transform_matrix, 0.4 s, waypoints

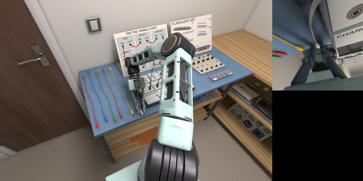R 379 -101 23, -73 12 -67, -16 -99 0, 18. Base. Camera -9 103 684, 61 -27 -75, -41 -91 0
matrix: 0.666 -0.162 -0.728 0.379 -0.110 -0.987 0.119 -0.101 -0.738 0.001 -0.675 0.023; gripper: 0.018
base: 0.000 0.000 0.000

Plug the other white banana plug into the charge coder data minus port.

matrix: 0.665 -0.162 -0.729 0.379 -0.109 -0.987 0.119 -0.100 -0.739 0.001 -0.674 0.019; gripper: 0.005
